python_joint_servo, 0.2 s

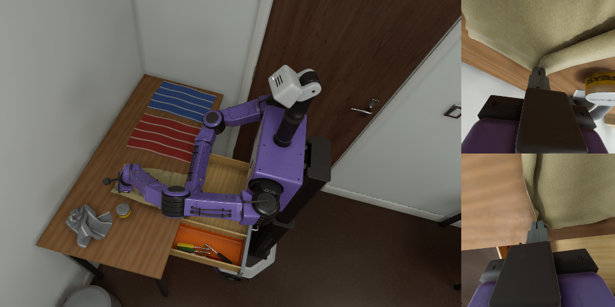R joints 71 -14 74 77 25 88 -103, 407 190 144, 38 8 -92, -1 -100 -9, 2. L joints 92 15 47 61 -83 -42 -85, 692 147 146, 47 0 -88, -37 91 -20, 2. Torso joints 829. Base. Camera 215 655 1365, 1 -58 -82, -97 -21 14
right.servo_j([1.242, -0.241, 1.300, 1.335, 0.437, 1.540, -1.803])
right.gripper.move(0.002)
left.servo_j([1.606, 0.254, 0.822, 1.072, -1.453, -0.725, -1.488])
left.gripper.move(0.002)
torso.move(0.829)
base.move(0.000, 0.000, 0.000)

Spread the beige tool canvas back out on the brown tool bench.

right.servo_j([1.241, -0.235, 1.298, 1.338, 0.437, 1.537, -1.801])
right.gripper.move(0.003)
left.servo_j([1.601, 0.248, 0.820, 1.068, -1.457, -0.721, -1.485])
left.gripper.move(0.003)
